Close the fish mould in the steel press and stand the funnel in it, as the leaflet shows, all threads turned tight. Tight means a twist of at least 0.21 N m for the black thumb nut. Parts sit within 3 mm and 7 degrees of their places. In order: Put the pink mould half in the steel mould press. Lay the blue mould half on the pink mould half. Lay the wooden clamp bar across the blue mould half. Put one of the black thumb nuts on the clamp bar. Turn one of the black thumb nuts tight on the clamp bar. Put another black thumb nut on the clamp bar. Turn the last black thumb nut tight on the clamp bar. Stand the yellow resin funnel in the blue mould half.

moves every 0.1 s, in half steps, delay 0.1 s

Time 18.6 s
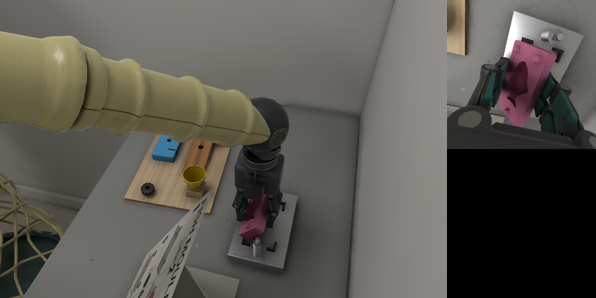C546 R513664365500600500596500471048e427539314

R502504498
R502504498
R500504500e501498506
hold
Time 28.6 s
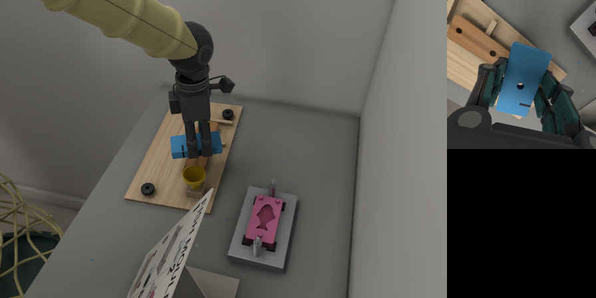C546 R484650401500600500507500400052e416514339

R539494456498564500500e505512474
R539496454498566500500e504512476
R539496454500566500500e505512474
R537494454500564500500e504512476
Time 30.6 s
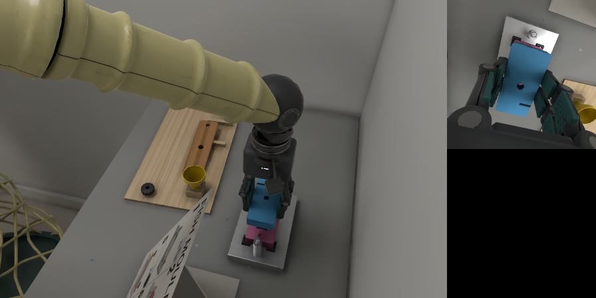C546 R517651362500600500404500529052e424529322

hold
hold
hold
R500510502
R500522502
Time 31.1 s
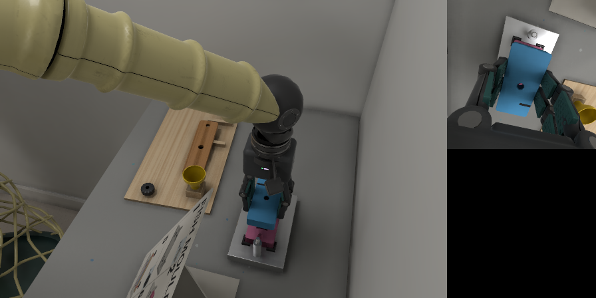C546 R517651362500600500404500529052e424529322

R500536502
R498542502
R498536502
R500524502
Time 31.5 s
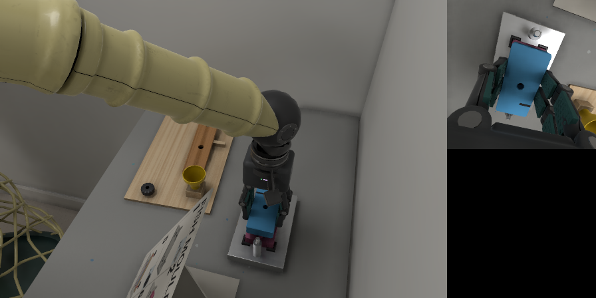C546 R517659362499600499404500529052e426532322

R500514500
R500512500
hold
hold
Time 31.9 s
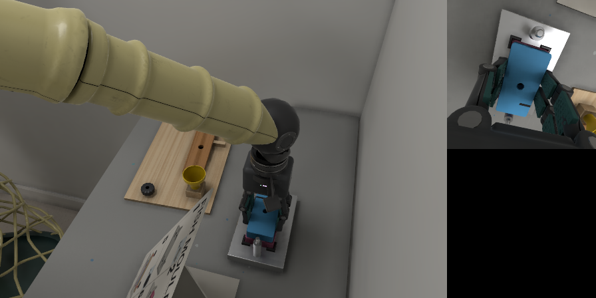C546 R517662362500600500404500529052e427534322

R498506502498500502500
hold
R500498500500500500500
hold
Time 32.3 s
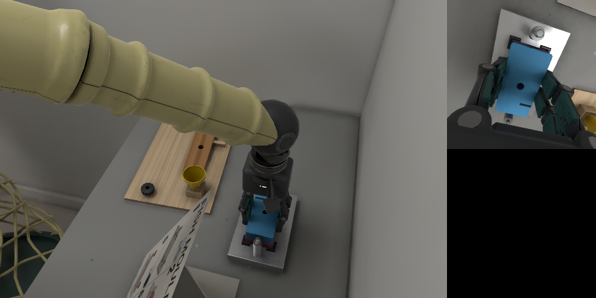C546 R517662362500600500404500529053e427534322

hold
hold
hold
R500500502500500500517
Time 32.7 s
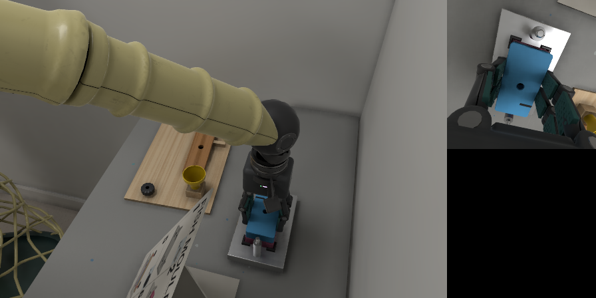C546 R517662362500600500404500529055e427534322

hold
hold
hold
hold
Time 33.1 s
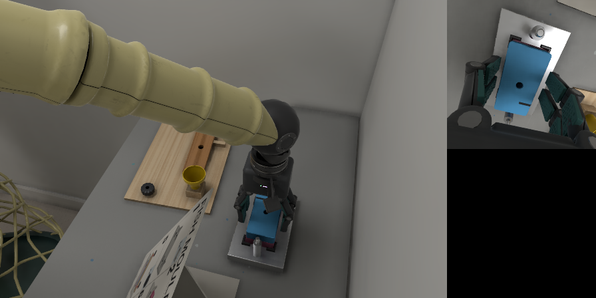C546 R517662362500600500404500529072e427535322

hold
R498488500498500502500
R498474500
R498456502
R495444505
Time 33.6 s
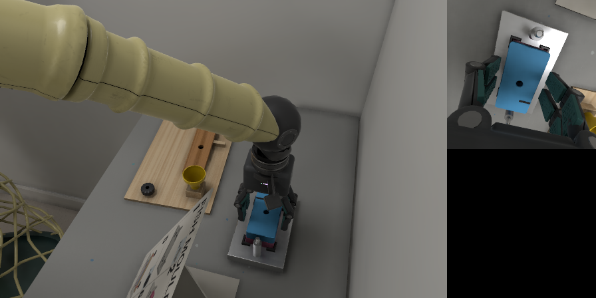C546 R517660362499600500404499529072e427533322

R489448518
R477462536502498500500
R462480562504496499500
R448494582504496499500
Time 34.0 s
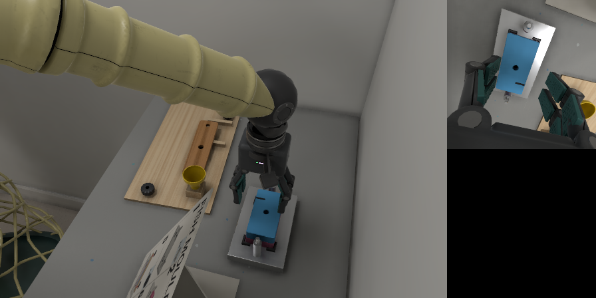C546 R514649366499600500404499529072e423527322

R438504596504498499500
R435506602506498499500
R433510602506496499500
R435510600506496499500
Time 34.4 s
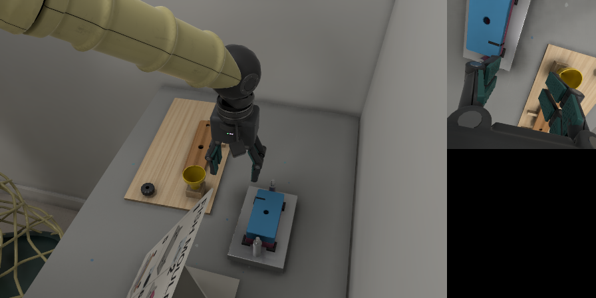C546 R501650386501600504404500526072e420521330

R438510594506496499500e495480552
R446510586506496499500
R454512573
R463516556504498501500
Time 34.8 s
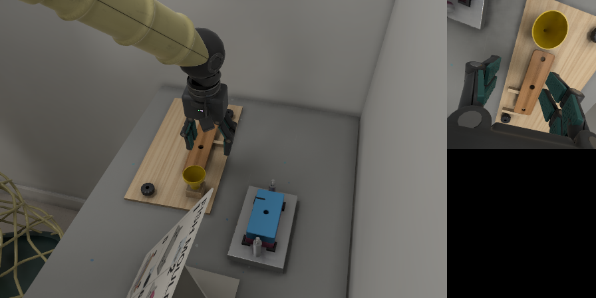C546 R488652406502600508403500524072e419516341

R475526538504498501500
R485534524
R492530511
R497520504
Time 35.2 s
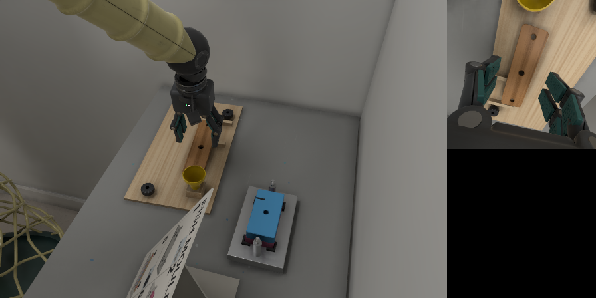C546 R482657416502600509403500523072e420517347

R500510502
hold
hold
hold
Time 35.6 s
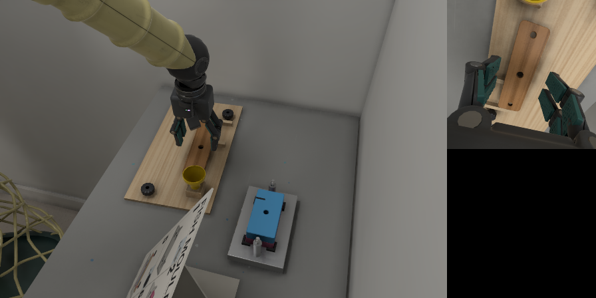C546 R482660416502600510403499523072e421519349

R498510500500502498500
R500524502503502496500
R499534504
R500538502
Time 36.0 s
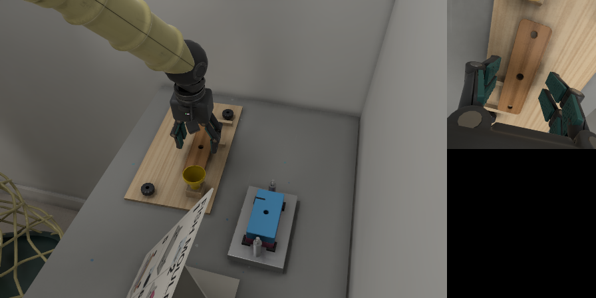C546 R482664416503599511403501523072e422520349

R500532500
R500518500
R500506500
R498502500
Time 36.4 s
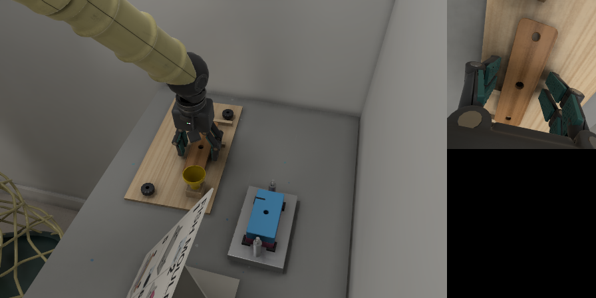C546 R482669416503599511403501523072e424523351

hold
R500500502
hold
hold
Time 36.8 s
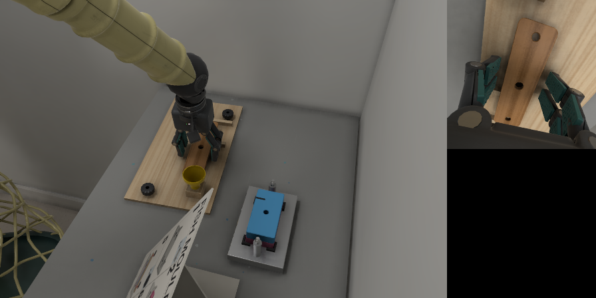C546 R482670417503599511403501523072e425523351

R500500500500500500464
hold
hold
hold
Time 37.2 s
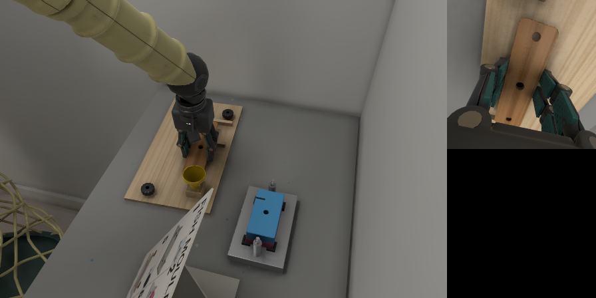C546 R482670416503599511403501524049e425523351

hold
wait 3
R498486500
R498470500
R500446500
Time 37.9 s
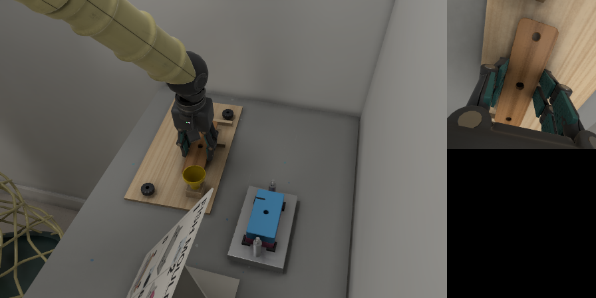C546 R482668416503599511403501523049e424523351

R500430500
R500426500
R503434496
R511446484498502502500
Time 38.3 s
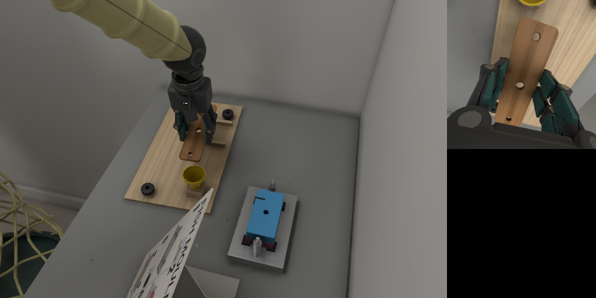C546 R482653416504599511403501524049e419516347

R523460466
R537476440498502502500
R552486418496502501500
R562494406494502501500
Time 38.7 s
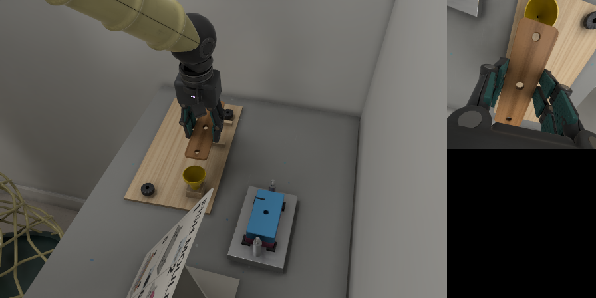C546 R488646406503600509403500525049e416513340

R563500400494504501500
R563502398494504501500
R563500400494504501500e510524465
R560500403493502503500e511524474
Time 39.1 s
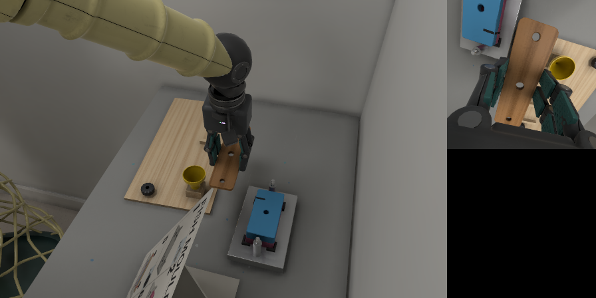C546 R502646385501600505404500527049e418519328

R554502414494502501500e511526474
R546508425494502501500
R538512438494502499500
R528520456496502499500
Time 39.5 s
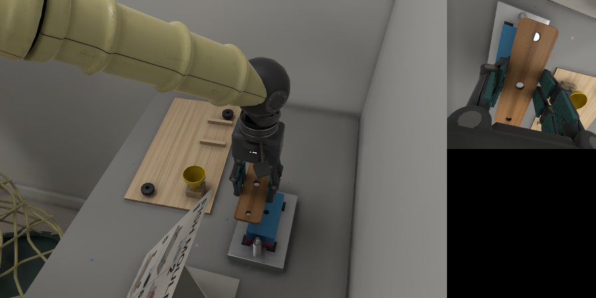C546 R513647366500600501404499528049e421525322

R517524475
R508524487
R501518496
hold
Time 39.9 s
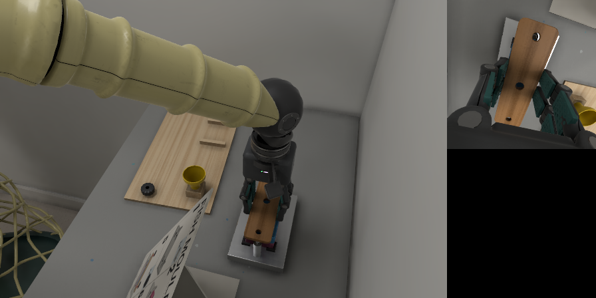C546 R517652361500600500404500529049e424529320

R498500502
R500498502
hold
R500502502
R500510502
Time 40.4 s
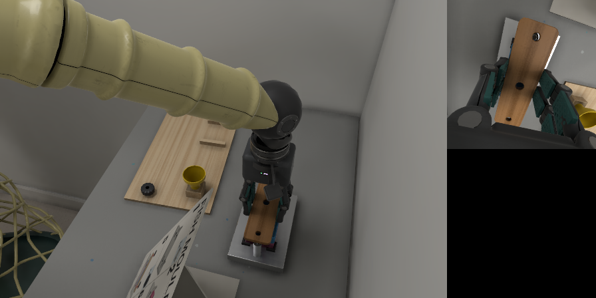C546 R517652361500600500404500529049e424530320

R498518502498500498500
R498522502
R500520502500500498500
R500518500
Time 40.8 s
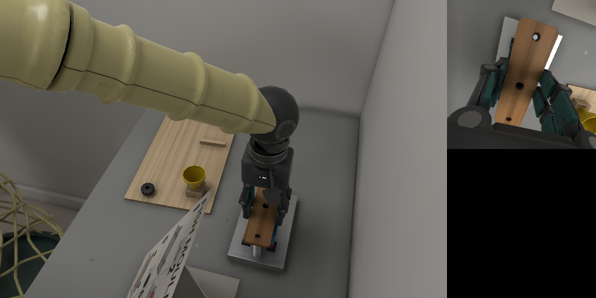C546 R516656361501600499404501529049e425531321

R500516500
hold
hold
R500500500
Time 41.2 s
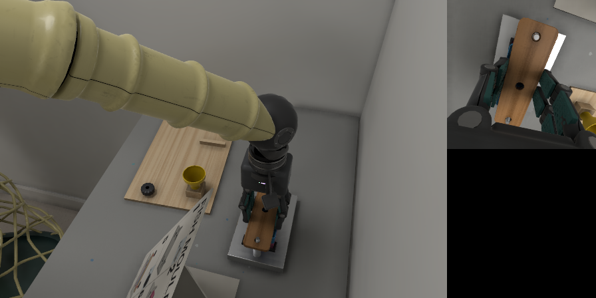C546 R516659361501600500404501529049e426532321

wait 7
R500500500500500500517
hold
hold
hold
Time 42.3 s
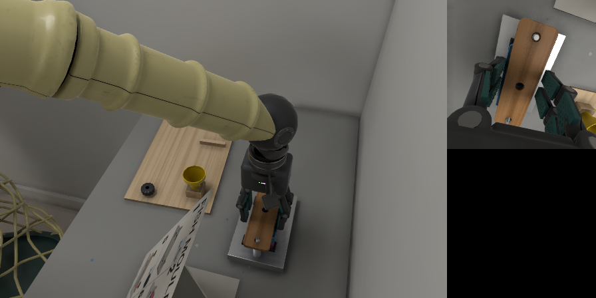C546 R516659361501600500404501530066e426532321

hold
hold
R500488502
R500474502500498500481
R493460503500494500500
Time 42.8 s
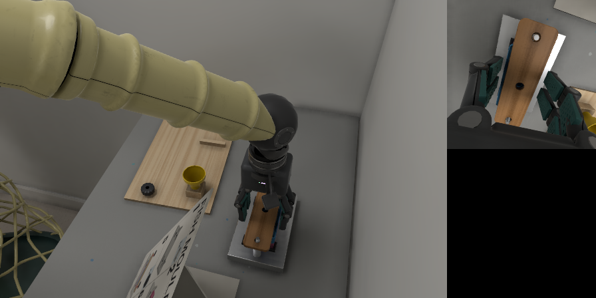C546 R516658361501600500404501529067e425532321

R487456506500488500500
R474462511500474500500
R458476519500460500500
R443490524500448500500
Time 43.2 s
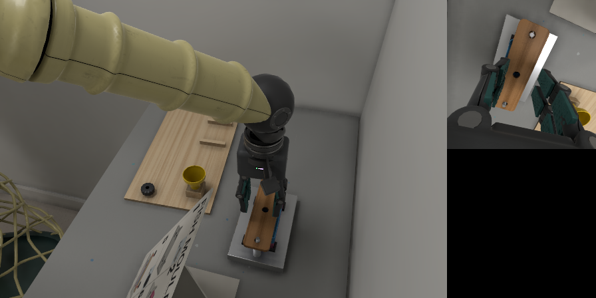C546 R513650363502600500402502519048e421527318

R436496527500440500500
R431502530498436502500
R431504530498434502500
R431506532500434502500
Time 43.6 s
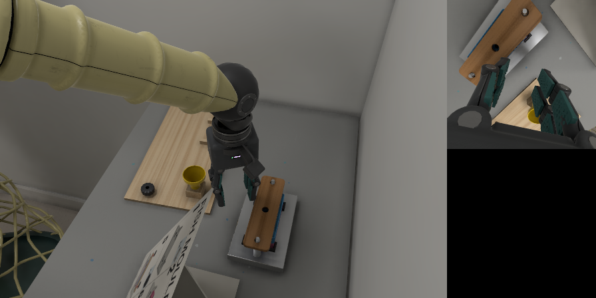C546 R500648368502600500403502475048e417524312

R431506530500436502500
R431506530500436502500
R431506530500434502500
R431506530500434502500
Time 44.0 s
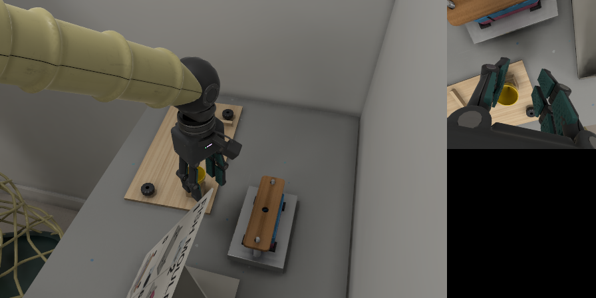C546 R485650375501600500427501432048e414523306

R429506530500436502500
R431506530500436500500
R434506529500438500500
R438508527500442502500
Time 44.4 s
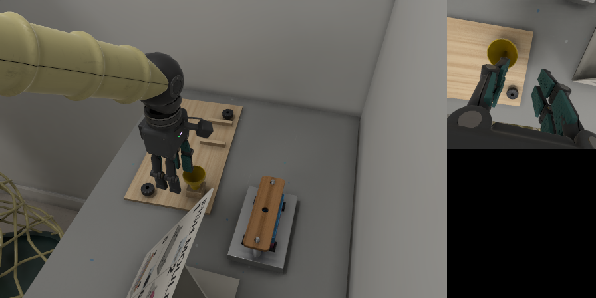C546 R470651381501600500468500405048e412524302

R447510525500448502500
R456512520500458502500
R465514516500466500500
R474526511500476500500
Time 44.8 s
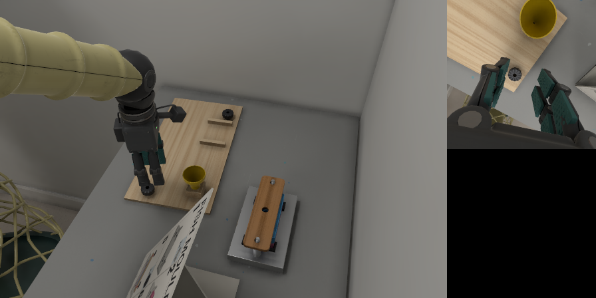C546 R458653386500600500507500400048e412525300

R482536509500484502500
R491532504
R498520502502498500500
R498510500
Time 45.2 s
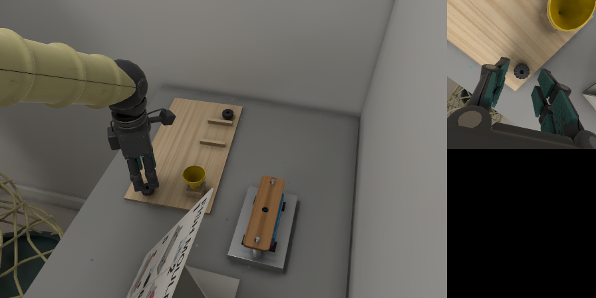C546 R454660388500600500521500402048e415528302

hold
hold
hold
R500498502
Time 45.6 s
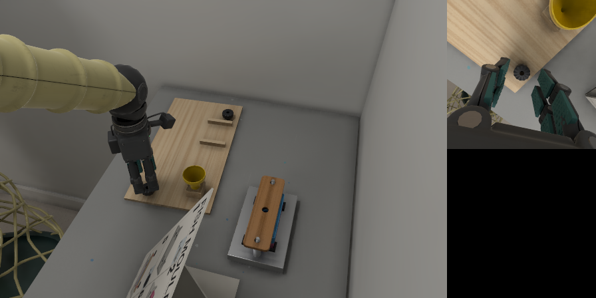C546 R454661388500600500521500402048e416529301

hold
R500498502
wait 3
R500510500e504498513
R498522498498500500500e508502514
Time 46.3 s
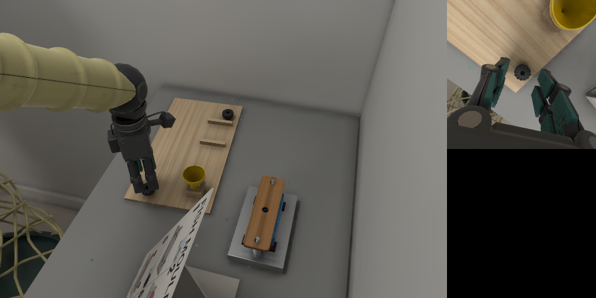C546 R454661388500600500521501402048e416529301

R498532500e514510511
R498536500e517516509
R500528500e513512508
R500518500e507508505
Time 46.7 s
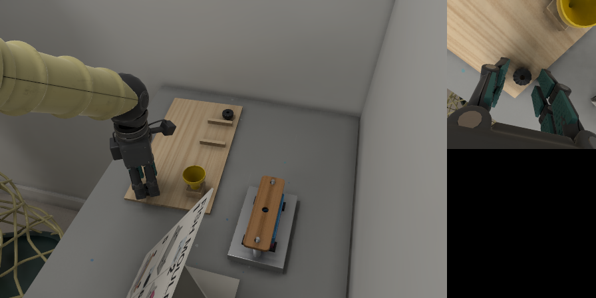C546 R454667388500600500521500402048e418531304

Re502502502
hold
hold
hold
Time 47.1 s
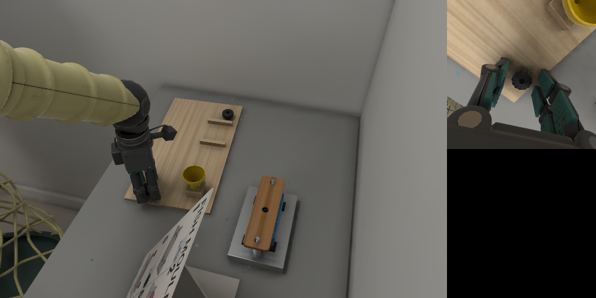C546 R454669388500600500521500402048e419532305

R500500502500500500469
hold
hold
hold
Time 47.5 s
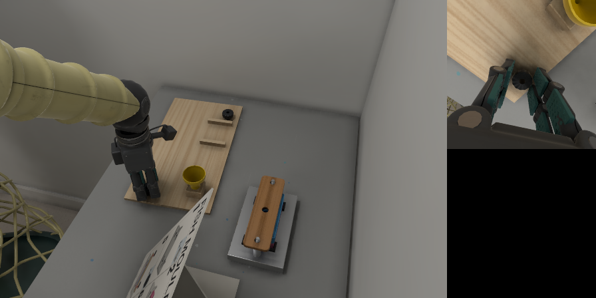C546 R454669388500600500521500402026e419532305

hold
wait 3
R500486500
R500468498500498500500
R511444498500492500500
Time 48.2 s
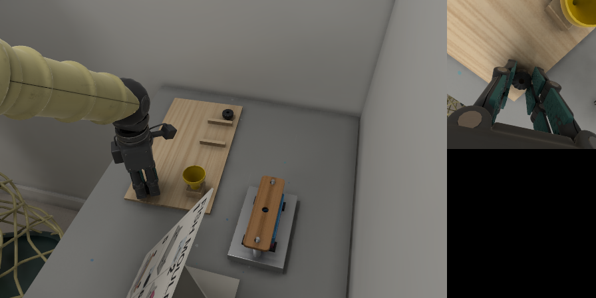C546 R454667388500600500521500402027e419531305

R523430498500482500500
R542430495500468500500
R558442494500456500500
R574456493500446500500
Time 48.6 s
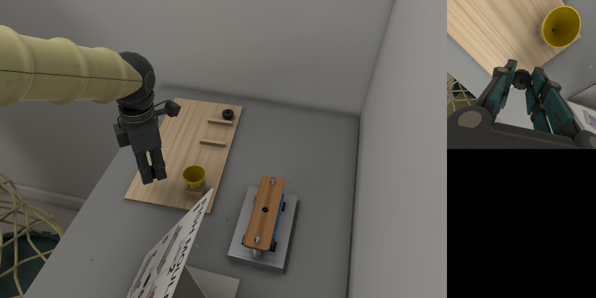C546 R460653387500600500538500408027e414529299

R585468493498438500500
R589476492498434500500
R589480492500434500500
R587482492500434498500
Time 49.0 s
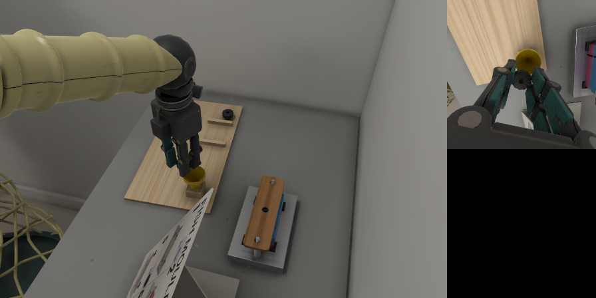C546 R479646385499600500576501435027e417536296

R587482492500434498500
R587482492498432498500
R587482492498434498500
R585482493498436498500
